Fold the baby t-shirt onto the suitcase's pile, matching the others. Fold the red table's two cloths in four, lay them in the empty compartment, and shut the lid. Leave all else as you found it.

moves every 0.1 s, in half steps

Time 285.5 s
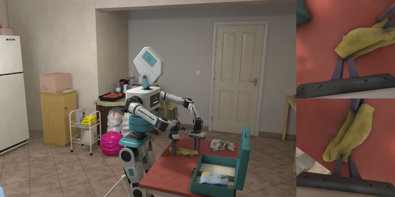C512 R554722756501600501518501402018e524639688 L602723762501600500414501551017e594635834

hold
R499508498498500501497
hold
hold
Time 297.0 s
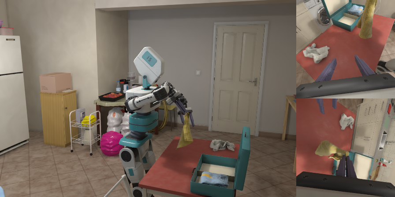C512 R576634748561576477571435472004e522585689 L592680803519576438405498468075e557616915

R502492508 L497506525481524493505
R502492508500500496500 L498506527481524493500
R504492507500500496500 L499506526481524493500
R502494503 L499502514488514496500
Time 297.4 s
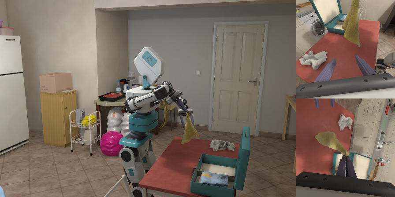C512 R577633749562575477569433473004e522584691 L592681808511567427401499484080e547613919

hold
hold
hold
L500500500
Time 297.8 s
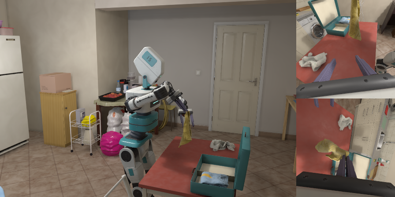C512 R577632749563574477569433473004e522583691 L592681809509564424401500487080e546613920

hold
hold
hold
hold
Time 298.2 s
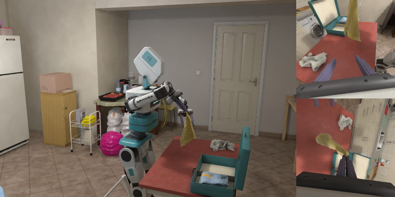C512 R577632749563574477569433473004e522583691 L592681809509564424401500487080e546613920

hold
hold
hold
hold
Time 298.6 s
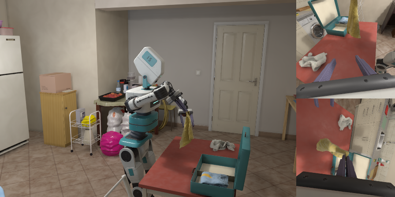C512 R577632749562574477569433473004e522583691 L592681809509564424401500487080e546613920

hold
hold
hold
hold
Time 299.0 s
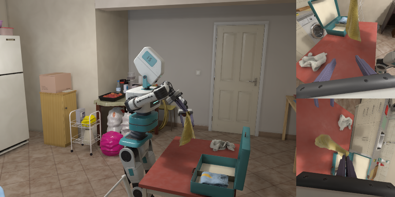C512 R577632749562574477569433473004e522583691 L592681809509564424401500487080e546613920

hold
hold
hold
hold
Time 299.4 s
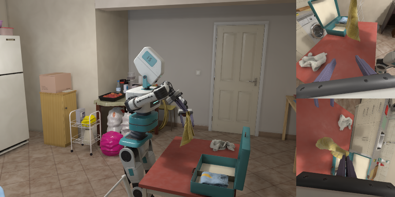C512 R577632749562574477569433473004e522583691 L592681809509564424401500487080e546613920

hold
hold
hold
hold
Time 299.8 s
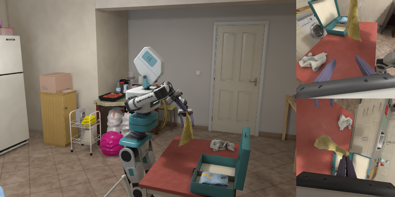C512 R577632749562574477569433473004e522583691 L592681809509564424401500487080e546613920

hold
hold
hold
hold
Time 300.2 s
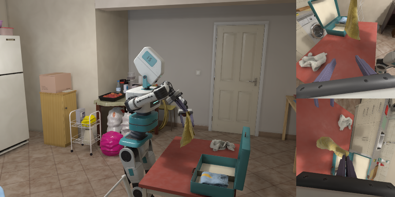C512 R577632749562574477569433473004e522583691 L592681809509564424401500487080e546613920

hold
hold
R504500500499486498500
R511500498499470498500
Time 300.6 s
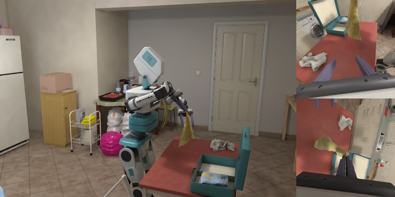C512 R577632749564574479570433476004e521584689 L592681809509564424401500487080e546613920

R511500495499466498500
R510500497500466500500
R509500499500464500500
R511500498500464500500
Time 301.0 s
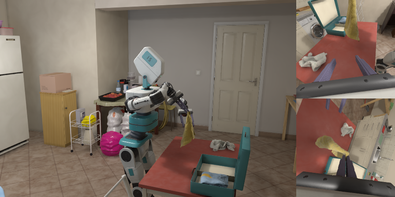C512 R579632749567574494574433493004e514591679 L592681809509564424401500487080e546613920

R510500497499466498500
R510500497499466498500e462522469
R508500498500466500500e464522472
R508500498500464500500
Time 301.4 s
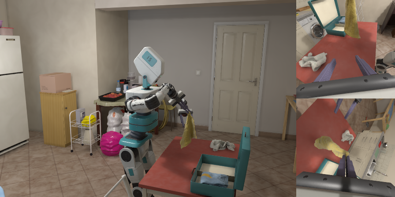C512 R582632748566574514572433514004e506596672 L592681809509564424401500487080e546613920

R508502498498464501500
R508500498498466501500
R509498499499468498500
R509500499499470498500
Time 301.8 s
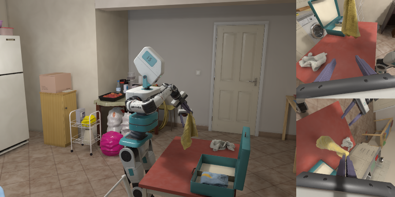C512 R583632748561574528568433531004e502602668 L592681809509564424401500487080e546613920

R509500499500470500500
R509500499500470500500
R509500499499470498500
R507500500499470498500
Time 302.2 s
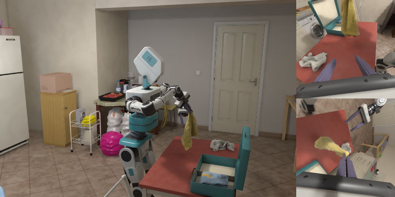C512 R585632747552574542557433547004e501607667 L592681809509564424401500487080e546613920

R507500500500470500500
R508500498500470500500
R508500498499472498500
R508500498499472498500
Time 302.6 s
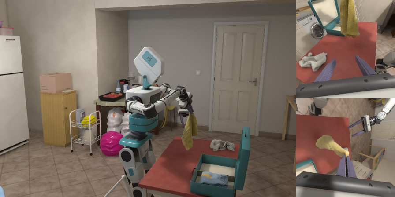C512 R587632747543574552547433557004e504610668 L592681809509564424401500487080e546613920

R506500499500470500500
R506500499500470500500e522502513
R508500498499470498500
R507500496499474498500
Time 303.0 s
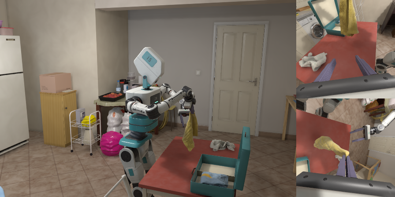C512 R589632746529574561531433567004e509612671 L592681809509564424401500487080e546614920

R503500498500484500500
hold
hold
hold
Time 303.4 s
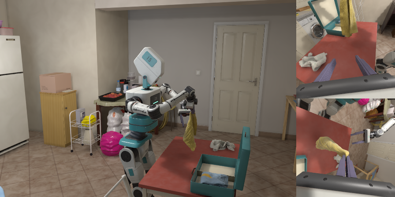C512 R589632746524574563526433569004e511612672 L592681809509564424401500487080e546614920

hold
hold
hold
hold
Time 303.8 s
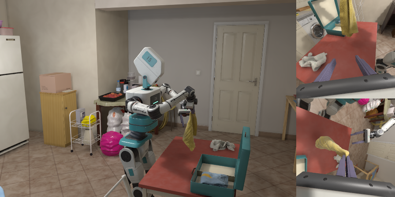C512 R589632746524574563526433569004e511612672 L592681809509564424401500487080e546614920

hold
hold
hold
R500500500500498500500
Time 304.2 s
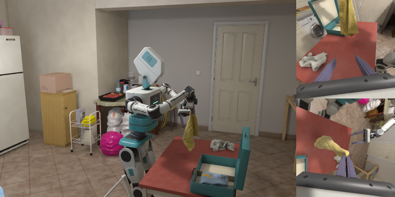C512 R589632746524574563526433569004e511612672 L592681809509564424401500487080e546614920

hold
hold
hold
hold
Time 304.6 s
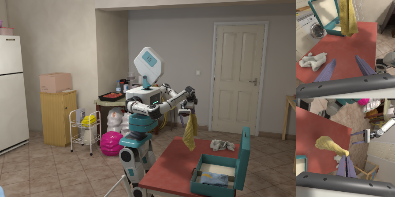C512 R589632746524574563526433569004e512612673 L592681809509564424401500487080e546614920

hold
hold
hold
hold
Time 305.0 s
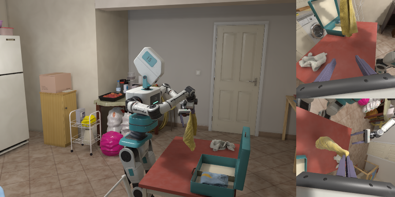C512 R589632746524574563526433569004e512612673 L592681809509564424401500487080e546614920

hold
hold
hold
hold
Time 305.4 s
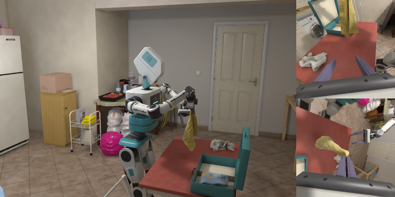C512 R589632746524574563526433569004e512612673 L592681809509564424401500487080e546614920

hold
hold
hold
hold
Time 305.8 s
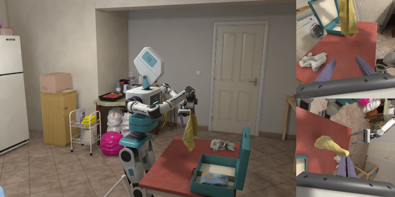C512 R589632746524574563526433569004e512612673 L592681809509564424401500487080e546614920

hold
hold
hold
hold
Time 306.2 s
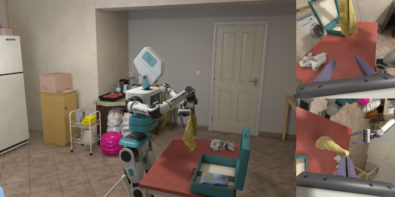C512 R589632746524574563526433569004e512612673 L592681809509564424401500487080e546614920

hold
hold
hold
hold
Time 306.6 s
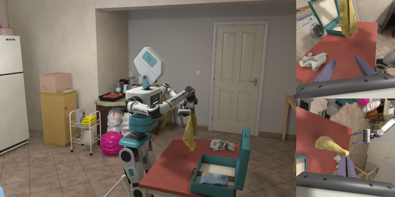C512 R589632746524574563526433569004e512612673 L592681809509564424401500487080e546614920

hold
hold
L502498485491512501497
L504494467480522503500
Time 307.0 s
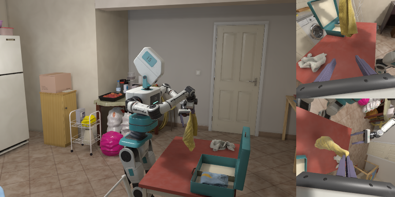C512 R589632746524574563526433569004e512612673 L592681808506562422400499491080e547614919

L507494461476526503500
L508494463478526502500
L506492464477524500500
L506492464475524501495
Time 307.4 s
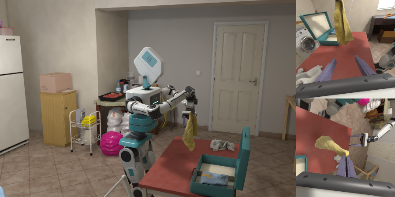C512 R589632746524574563526433569004e512612673 L593680800489548413401497511077e559619914

L507492465478524502500
L507492465478524502500
L505492466478524502500e545542459
L505492469478522502500e534554460
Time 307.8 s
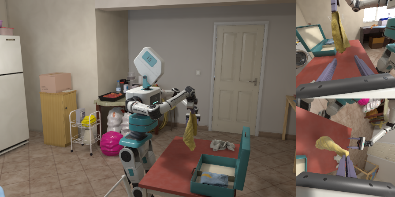C512 R589632746524574563526433569004e511612672 L595678792471532410405499530072e570625905

L503496482487514501500e519538474
L501498495496504500497
hold
hold
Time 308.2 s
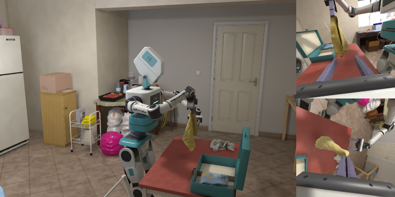C512 R589632746524574563526433569004e511612672 L595677789465526410407500536072e573630902

hold
hold
hold
hold
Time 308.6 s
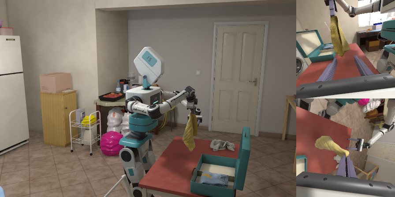C512 R589632746524574563526433569004e511612672 L595677790465526410407500536069e573630902

hold
hold
L500500496500502500492
L501496478500514500500
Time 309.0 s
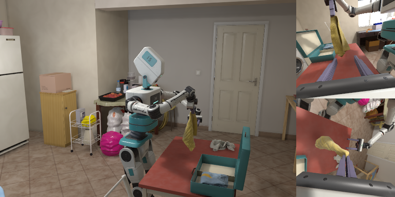C512 R589632746524574563526433569004e511612672 L595677789465526410407500536069e573630902

L502492461500528500484e543532443
L502490454502532499500e548540429
L502492454501532502483e545536421
L502490454500532500500e545532409
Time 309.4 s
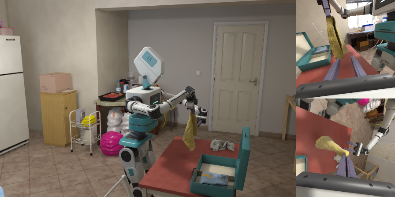C512 R589632746524574563526433569004e511612672 L595675780445526420418500557045e583638887

L502490454500532500500e539528403
L493498458500528500500e529526412
L484504463502524499495e518524426
L481506465502522499500
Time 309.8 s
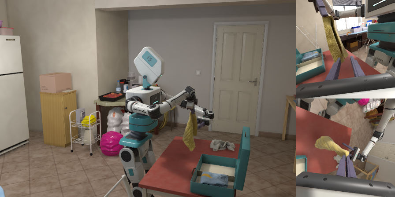C512 R589633746524574563526433569004e511612672 L594675771429526435432500574040e589644867

L482506467500520500500
L488504480500512500500
L496502493
hold
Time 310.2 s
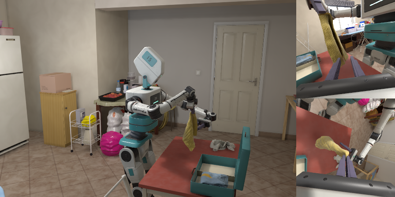C512 R589632746524574563526433569004e511612672 L591676766423526442440500580040e591645858

hold
hold
hold
hold
hold
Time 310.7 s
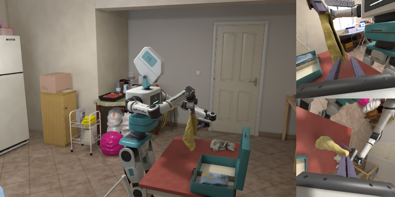C512 R589632746524574563526433569004e511612672 L591676766423526442440500580040e591645858

hold
L491502496
L480506491500500500496
L477508488
L479508489498500501494
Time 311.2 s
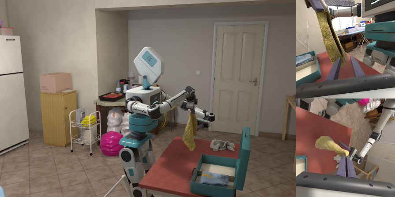C512 R589632746524574563526433569004e511612672 L589676765423526442440500580040e590646859

L479508489
L478508487
L477508488
L480508491
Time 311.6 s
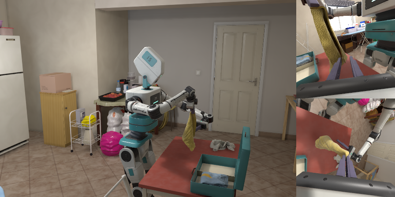C512 R589632746524574563526433569004e511612672 L583678762423525442440500580034e589648859

L488504496
hold
hold
hold
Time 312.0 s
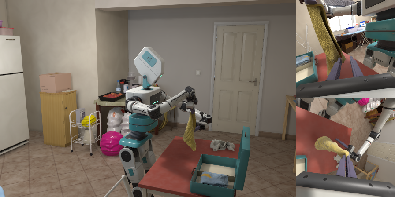C512 R589632746524574563526433569004e511612672 L582679761423525442440500580034e589648860

L501500497500500500488
L502500496500500500477
hold
L501500497501500497467
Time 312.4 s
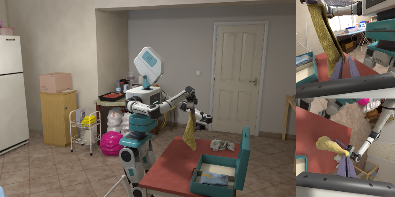C512 R589632746524574563526433569004e511612672 L582679761423525442440500580011e589648859

L501502497
L502502496
hold
hold
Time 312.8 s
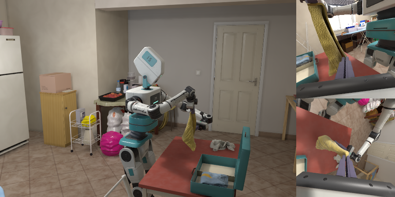C512 R589632746524574563526433569004e511612672 L582679760423526442440500580003e589648859

hold
hold
hold
hold
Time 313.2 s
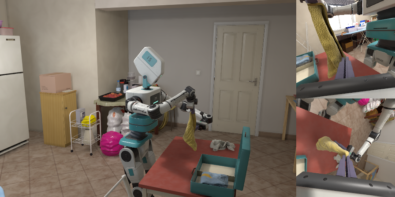C512 R589632746524574563526433569004e511612672 L582679760423526442440501580003e589648859

hold
hold
hold
R495506496496514500500 L505496511505494492500e503482528
